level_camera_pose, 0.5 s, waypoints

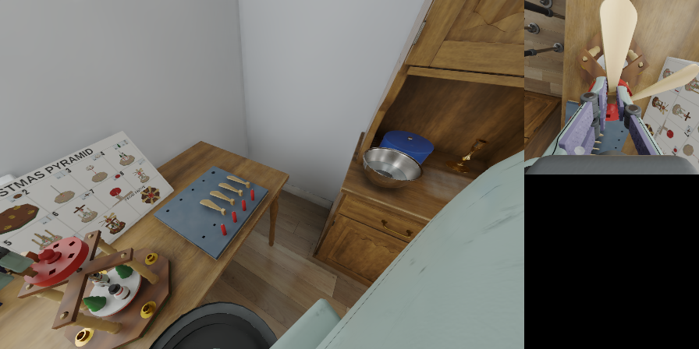R -405 292 99, 3 100 0, -95 3 31, 12. Base. Head -35 43. Camera 597, 0 68 73, 100 0 0
R399573275503600500405503531012 B500500500 E500500

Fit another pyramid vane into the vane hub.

R399576275503600500405503531009
